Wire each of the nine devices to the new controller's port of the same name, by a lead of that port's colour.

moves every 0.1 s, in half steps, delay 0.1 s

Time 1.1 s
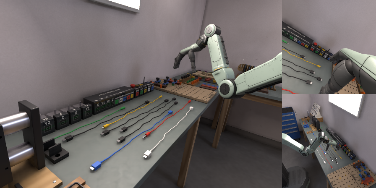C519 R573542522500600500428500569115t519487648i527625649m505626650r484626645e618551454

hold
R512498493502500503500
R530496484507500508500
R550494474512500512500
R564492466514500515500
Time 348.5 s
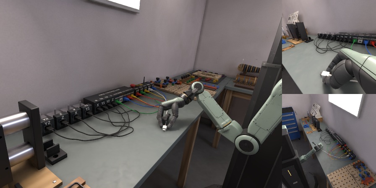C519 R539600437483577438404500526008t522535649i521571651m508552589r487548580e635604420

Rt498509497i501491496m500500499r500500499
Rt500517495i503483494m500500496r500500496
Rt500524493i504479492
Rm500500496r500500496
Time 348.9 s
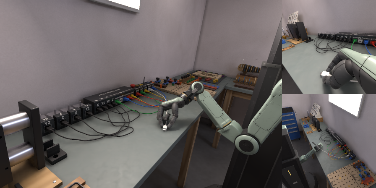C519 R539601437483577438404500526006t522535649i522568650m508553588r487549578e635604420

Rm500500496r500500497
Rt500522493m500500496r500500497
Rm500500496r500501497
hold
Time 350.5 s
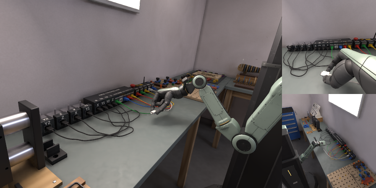C519 R525588452452577458435501576005t521537649i522570650m508554576r487551567e630603420

R463500539503550501500
R460502538502550499500
R460502538502550499500i502478491
R460502538502550499500
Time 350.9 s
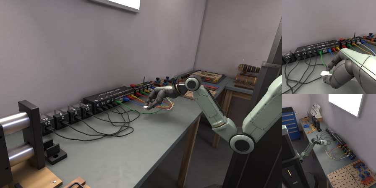C519 R517588462439577479467500594005t521538648i524570651m508554576r487551567e625601419

R460502538500550500500
R460502538500550500500
R457504538502550499500
R456506536502550499500
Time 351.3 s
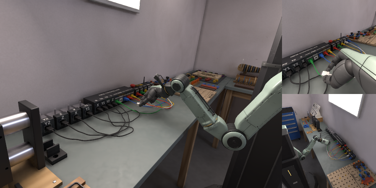C519 R508588472436577502504501600005t521538648i523570650m508554576r487551567e613597419

R458508535502550499500
R458508535500550500500t504521493
R460508534500548500500
R462510530502542499500
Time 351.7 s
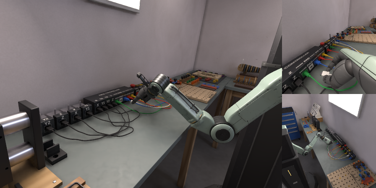C519 R499590482441576526542501591005t521538648i523570650m508554576r487551567e597589419

R464512526502530499500
R464512526500514500500
R468514524
R469516521
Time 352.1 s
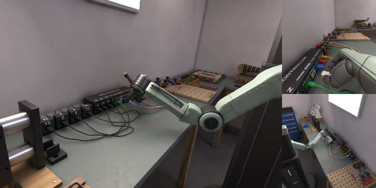C519 R491592489449576540561500579005t522538648i523570650m508554576r487551567e583578422

R477512516
R490504506
Rt502517495i502481493
Rt502511497i501488496m500501499
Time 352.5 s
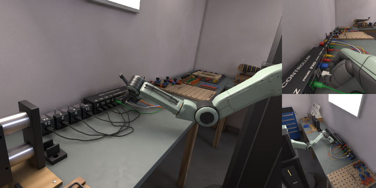C519 R486595492449577540561500579005t523538648i523570650m508554576r487551567e580574424

Rt502509498i501490497
Rt501509498
hold
R498500501
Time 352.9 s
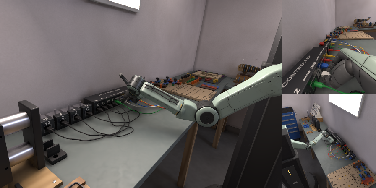C519 R486595492449576539561500579006t523537649i522570650m508555575r487551567e580574423

R495498503499502498500
R492496507
R491498505
hold
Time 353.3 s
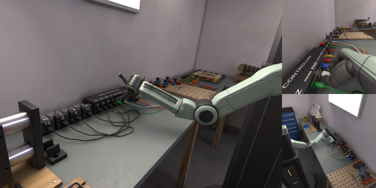C519 R485595493450577540562500579006t523537649i522570650m508555575r487551567e578573424

R496498500
R496500500m500500501
R495500499t501511497i501489496
R495502499t501513496i502487495
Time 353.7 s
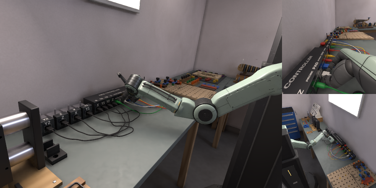C519 R484594493450577539562500579006t522537649i522570650m508555575r487551567e578572424

R495502503t502515496i503485495
Rt502517495i503482494
Rt502518495i503480493
R495502503t503520493i503478491
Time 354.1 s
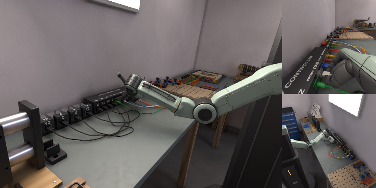C519 R483594493450577539562500579005t521538648i522570650m508555576r487551567e577571424

hold
R497502502
Rt504520494
hold
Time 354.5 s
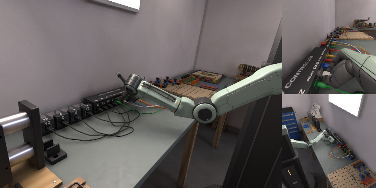C519 R483594493450577540562500579005t521538648i521570650m508555576r487551567e577571424

Rt504523492i504476490
R493502504500502500500t505532488i507468485
R490504506500504500500t505533487i507467484
R486504508500506500500t506534487
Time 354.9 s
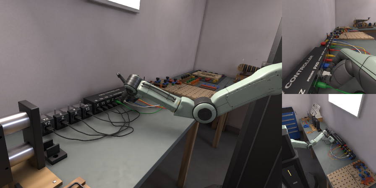C519 R483595493450577540562500578005t521538648i521569650m508555576r487551567e576570425

R483506510500506500500i507466484
R482508513500504500500
R481506511498504501500t504533486
R483508510
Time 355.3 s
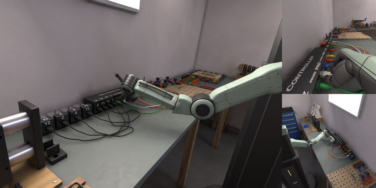C519 R481595495452577542565499576004t518540648i521570650m508555576r487551567e573566425

hold
hold
R490508506500496500500
R498506504500494500500
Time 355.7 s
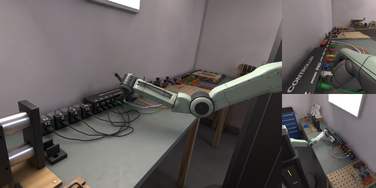C519 R481595495453577542567500574003t516541647i521571651m508555576r487551567e572565426

R503506501500494500500
R506504499500494500500
R506504499
R504504500500498500500
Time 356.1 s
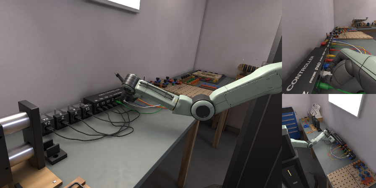C519 R482595494451577540564500577004t518540648i521570651m508555576r487551567e575568425

hold
Rt504532487i507465483
Rt503524491i505473488
R503502498t501508498i502490497
Rt500499500i499500500
R502500499i499501500
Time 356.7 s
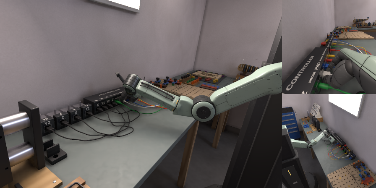C519 R482595494450577540563500578005t519539648i522570651m508555576r487551567e576569425

R503494498
R510474494t500500499i500501500
R519452489502498499500t500498499i500502499
R531450481502486492500t500494500i499508499m500498503r500499504
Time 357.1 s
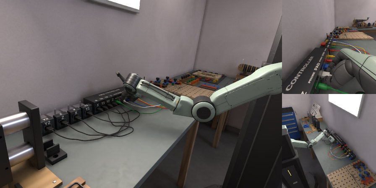C519 R483593494451577540563500578007t519537648i521572651m508555576r487551567e576570425

R538462477502472487500t500491501i498510499m500499504r500499506
R544468476501464483500t501493501i499509500m500499509r500499506
R551468472505460481500t501497501i499504500m500500506r500499506
R554468469505458481500m500501505r500499506
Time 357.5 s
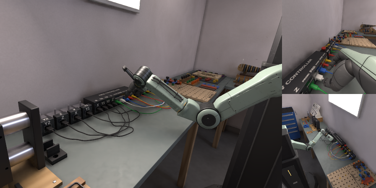C519 R491583489451581532547494588019t519529648i520582650m508553581r487550573e583578423

R555468467504456479500m500500503r500499505
R556466466503454477500m500500503
R556466466503454477500
R551468469504458479500m500500502
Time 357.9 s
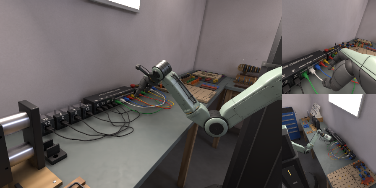C519 R503576480456588518514486598020t519528649i520584650m508553587r487549579e593586422

R541476475503466482500m500500502
R527484483500478488500
R512494493499490494500
hold
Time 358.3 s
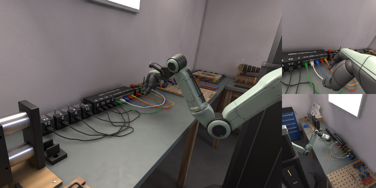C519 R513571474464593510486484598020t519529649i520584650m508553589r487549580e597588423

hold
hold
hold
hold
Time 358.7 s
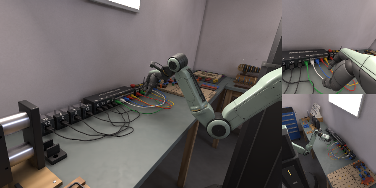C519 R513571474465593509485485598020t519529649i520584650m508553589r487549580e596588423

hold
hold
hold
hold
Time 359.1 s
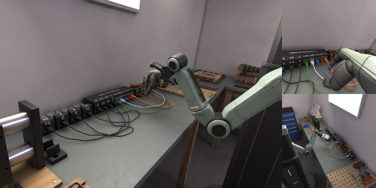C519 R513571474465593509485485598020t519529649i520584650m508553589r487549580e596588423

hold
hold
hold
hold
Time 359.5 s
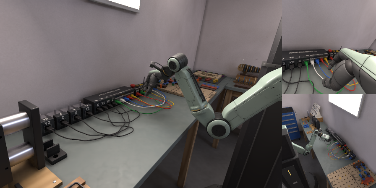C519 R513571474465593509485485598020t519529649i520584650m508553589r487549580e596588423

done
